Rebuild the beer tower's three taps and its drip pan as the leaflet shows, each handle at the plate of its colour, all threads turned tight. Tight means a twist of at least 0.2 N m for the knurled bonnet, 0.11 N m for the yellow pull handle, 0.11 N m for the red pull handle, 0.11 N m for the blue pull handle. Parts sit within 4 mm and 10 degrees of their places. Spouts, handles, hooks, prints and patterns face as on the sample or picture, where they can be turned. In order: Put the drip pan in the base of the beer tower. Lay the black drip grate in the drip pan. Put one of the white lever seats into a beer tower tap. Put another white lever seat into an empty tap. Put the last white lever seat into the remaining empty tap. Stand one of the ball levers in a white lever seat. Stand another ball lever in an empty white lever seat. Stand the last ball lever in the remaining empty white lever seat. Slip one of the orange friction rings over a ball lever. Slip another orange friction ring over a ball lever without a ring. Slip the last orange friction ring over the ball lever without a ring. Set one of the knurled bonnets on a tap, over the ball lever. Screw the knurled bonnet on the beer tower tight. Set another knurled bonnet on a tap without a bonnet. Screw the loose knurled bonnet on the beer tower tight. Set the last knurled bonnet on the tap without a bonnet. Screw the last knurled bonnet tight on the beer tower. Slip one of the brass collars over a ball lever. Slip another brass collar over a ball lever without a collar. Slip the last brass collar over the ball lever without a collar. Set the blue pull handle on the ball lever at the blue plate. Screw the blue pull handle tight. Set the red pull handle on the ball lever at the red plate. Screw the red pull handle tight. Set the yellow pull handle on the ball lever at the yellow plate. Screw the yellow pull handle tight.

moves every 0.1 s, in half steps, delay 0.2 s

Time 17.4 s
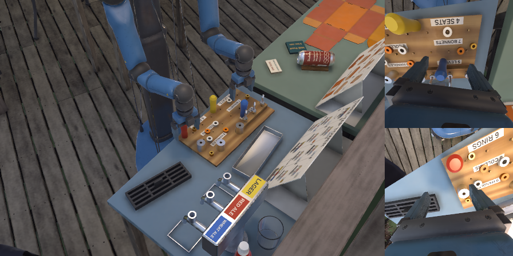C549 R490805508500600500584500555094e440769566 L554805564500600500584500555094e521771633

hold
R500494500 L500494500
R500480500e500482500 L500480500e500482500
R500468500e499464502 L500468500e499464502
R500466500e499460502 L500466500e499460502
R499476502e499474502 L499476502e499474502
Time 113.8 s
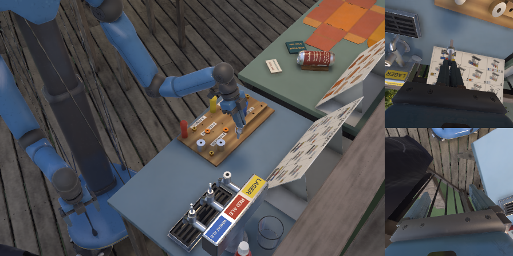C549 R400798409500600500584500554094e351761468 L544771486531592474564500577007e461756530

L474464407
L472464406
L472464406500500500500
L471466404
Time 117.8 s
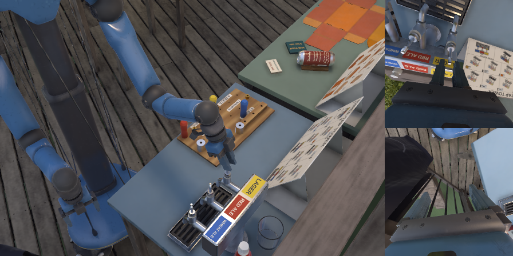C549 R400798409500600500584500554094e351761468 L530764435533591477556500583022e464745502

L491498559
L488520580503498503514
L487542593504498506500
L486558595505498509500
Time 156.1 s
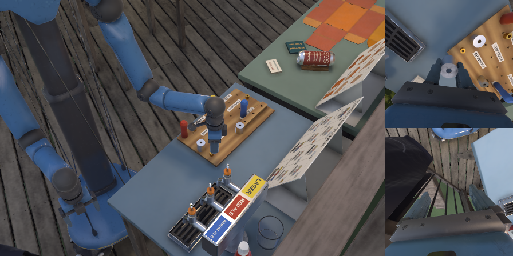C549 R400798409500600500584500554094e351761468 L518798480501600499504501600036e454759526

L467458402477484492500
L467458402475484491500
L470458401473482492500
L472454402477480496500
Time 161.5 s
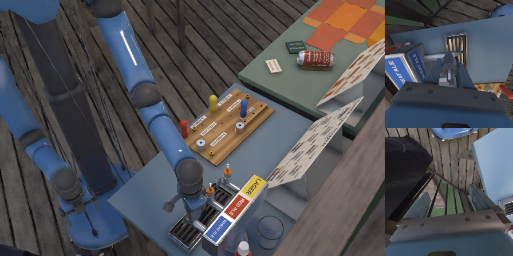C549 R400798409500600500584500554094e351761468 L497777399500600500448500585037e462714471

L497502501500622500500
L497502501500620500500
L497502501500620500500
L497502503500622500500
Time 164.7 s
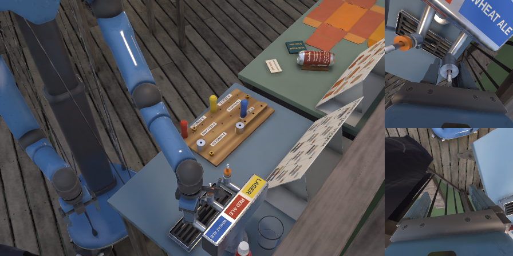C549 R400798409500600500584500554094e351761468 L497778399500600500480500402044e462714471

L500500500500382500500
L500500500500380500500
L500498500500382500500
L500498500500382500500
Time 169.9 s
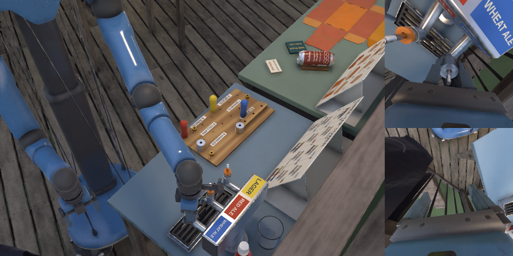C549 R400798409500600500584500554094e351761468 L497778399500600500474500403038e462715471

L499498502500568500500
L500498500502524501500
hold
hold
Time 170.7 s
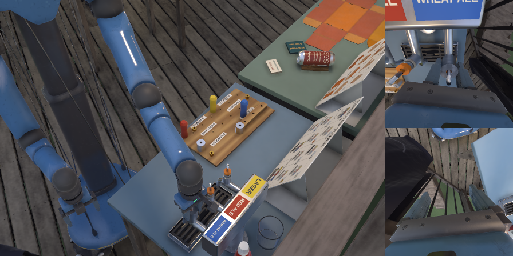C549 R400798409500600500584500554094e351761468 L497778399500600500421500438038e462714471

hold
L499500502
L499500502500492500500
L499500502500450500500
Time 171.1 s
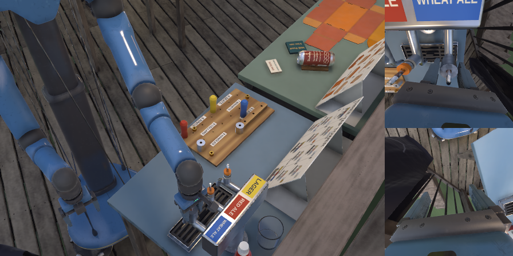C549 R400798409500600500584500554094e351761468 L497778399500600500421500438044e462714471

L499500502500406500500
L500498500500386500500
L500498500500382500500
L500498500500382500500
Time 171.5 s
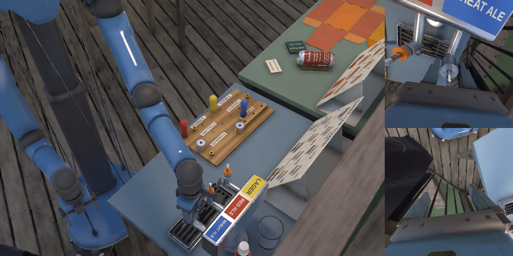C549 R400798409500600500584500554094e351761468 L497778399500600500459500409044e462715471

L500500500502382501500
L500500500502380501500
L500498500501382498500
L499500502501382498500
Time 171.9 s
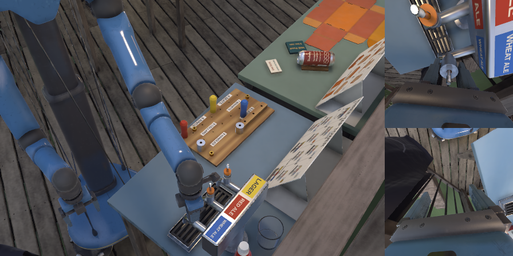C549 R400798409500600500584500554094e351761468 L497778399500600500535500406044e462714471

L499500502500382500500
L499500502500382500500
L500500500500382500500
L500498500500380500500
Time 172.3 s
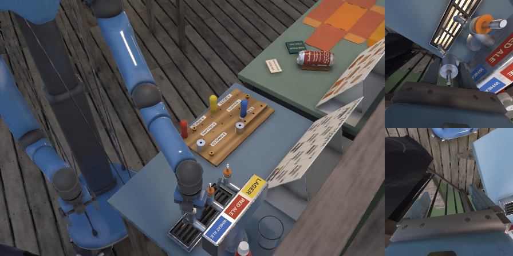C549 R400798409500600500584500554094e351761468 L497778399500600500595500470044e462715471

L500498500500380500500
L499500502500382500500
L500500500500382500500
L500498500500382500500
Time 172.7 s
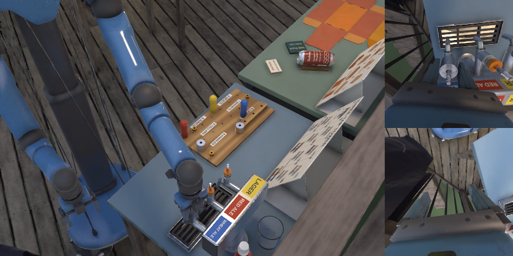C549 R400798409500600500584500554094e351761468 L497778399500600500576500565044e462715471

L500498500500382500500
L499500502500382500500
L500500500500382500500
L500500500500382500500
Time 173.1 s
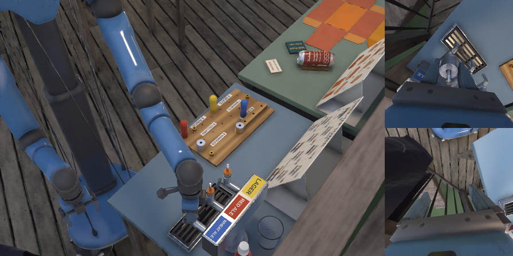C549 R400798409500600500584500554094e351761468 L497778399500600500497500600044e462715471

L500498500500380500500
L499498502500382500500
L500498500500382500500
L498500499500382500500
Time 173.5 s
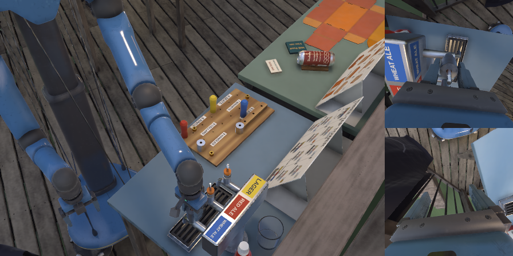C549 R400798409500600500584500554094e351761468 L497778399500600500419500559044e462715471

L498500499500390500460
L499500502500430500460
L500498500500476500460
hold
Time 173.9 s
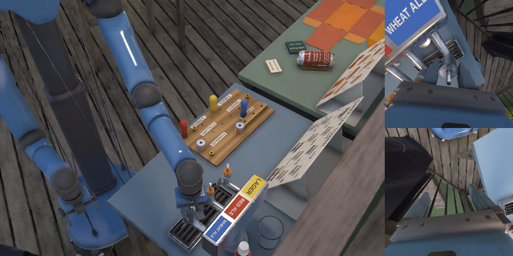C549 R400798409500600500584500554094e351761468 L497778399500600500402500481044e462715471

L500498500500500500463
hold
L500498500500508500500
L500498500500548500500
L500498500500592500500
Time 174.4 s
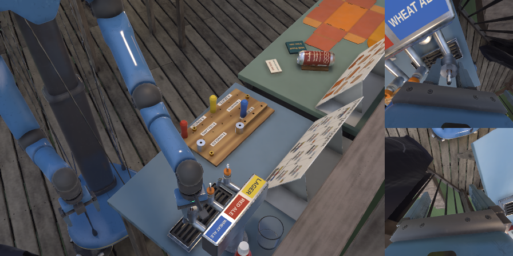C549 R400798409500600500584500554094e351761468 L497778399500600500403500477037e462715471

L500498500500612500500
L500498500500614500500
L500498500500614500500
L498498499500614500500
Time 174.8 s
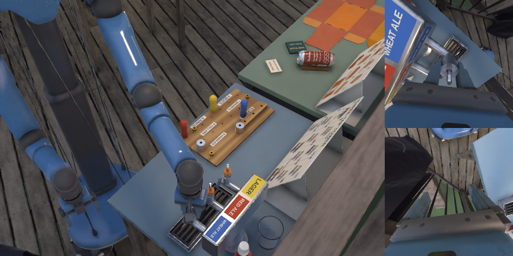C549 R400798409500600500584500554094e351761468 L497778399500600500406500534037e462715471

L497498501500616500500
L497498501500616500500
L497498501500614500500
L497498501499614502500
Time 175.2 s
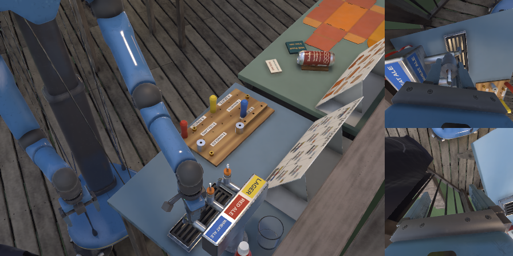C549 R401798409500600500584500554094e351761468 L497778399500600500455500589037e462714471

L497498501499616502500
L497498501499616502500
L497498501499614502500
L498498504499614502500
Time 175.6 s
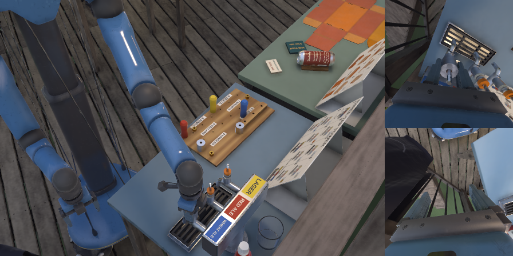C549 R401798409500600500584500554094e351761468 L497778399500600500539500592037e462714471

L498498504499614502500
L498498504501614503500
L498498504501614503500
L498498504501614503500
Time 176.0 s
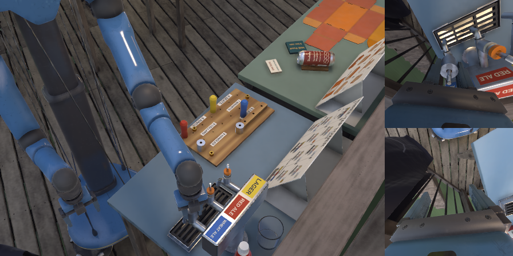C549 R400798409500600500584500554094e351761468 L497778398501600500598499519037e462715471

L499498502501616503500
L499498502501616503500
L501498503502614501500
L501498503502614501500
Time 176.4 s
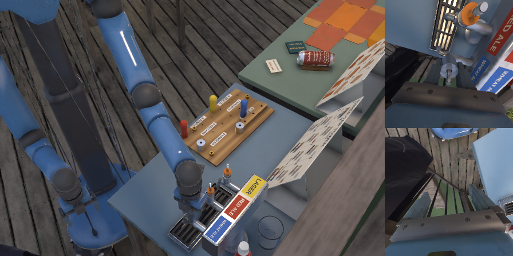C549 R400798409500600500584500554094e351761468 L497778398501600500584499446037e462715471

L501498503502614501500
L501498503502614501500
L501498503502616501500
L501498503502608501500
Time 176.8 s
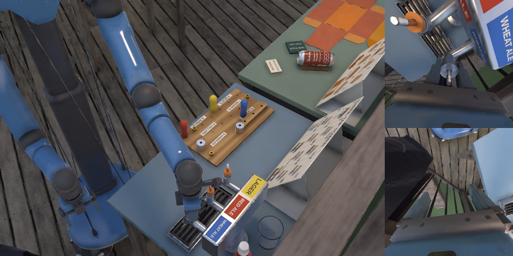C549 R400798409500600500584500554094e351761468 L497778399500600499502499400037e462715471

L502498501502566501500
L500498500502524501500
hold
hold
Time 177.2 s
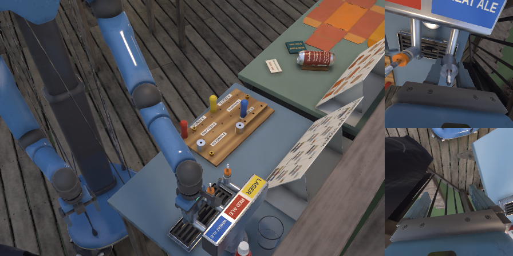C549 R400798409500600500584500554094e351761468 L497778399500600500436500423037e462715471

L502498501500520500500
L502498501500538500500
L500498500500528500500
hold
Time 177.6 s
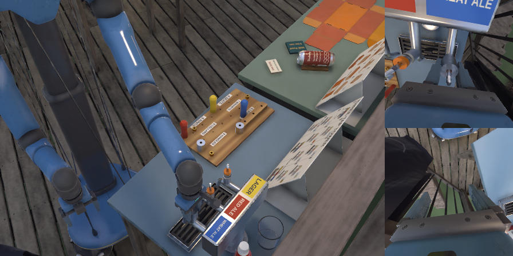C549 R400798409500600500584500554094e351761468 L497778399500600500433500426037e462715471

L500498500
hold
L500498500500500500510
L500498500500500500507
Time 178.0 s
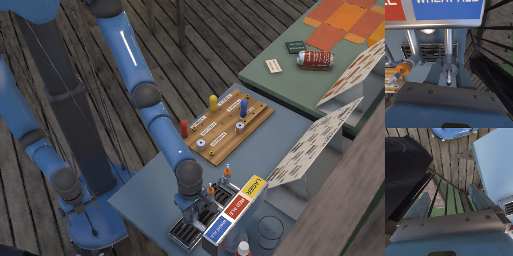C549 R400798409500600500584500554094e351761468 L497778399500600500421500438037e462715471

hold
hold
L499500502502492501500
L499500502502450501500
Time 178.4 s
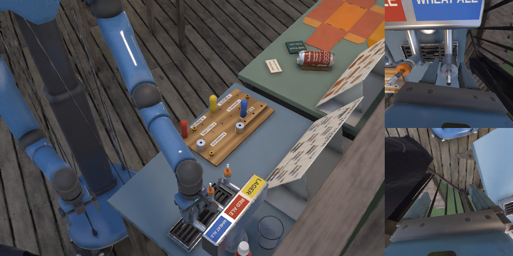C549 R400798409500600500584500554094e351761468 L497778399500600500421500438047e462715471

L500500500500406500500
L499500502501386498500
L499500502501382498500
L500500500500382500500
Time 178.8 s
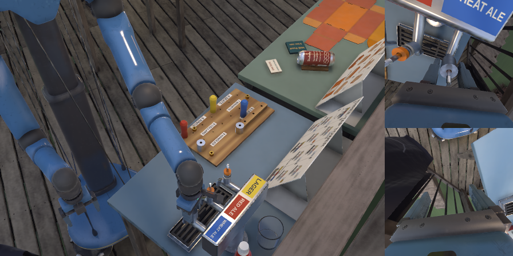C549 R400798409500600500584500554094e351761468 L497778399500600500459500409044e462714471

L500500500500382500500
L500498500500382500500
L499500502500382500500
L499500502500382500500
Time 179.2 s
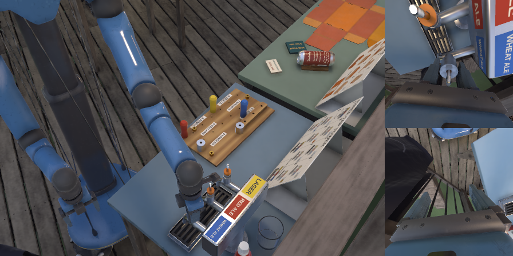C549 R400798409500600500584500554094e351761468 L497778399500600500546500411044e462714471

L500498500500380500500
L500498500500380500500
L500498500500382500500
L500500500502382501500
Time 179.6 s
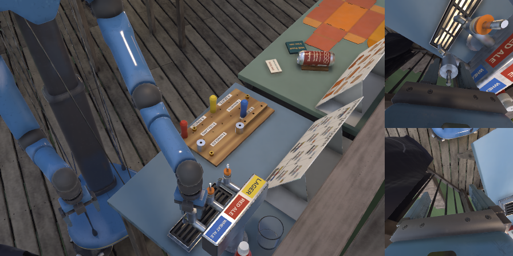C549 R400798409500600500584500554094e351761468 L497778399500600500595500470044e462715471

L500498500502382501500
L499498502500382500500
L499500502501382498500
L499500502500382500500
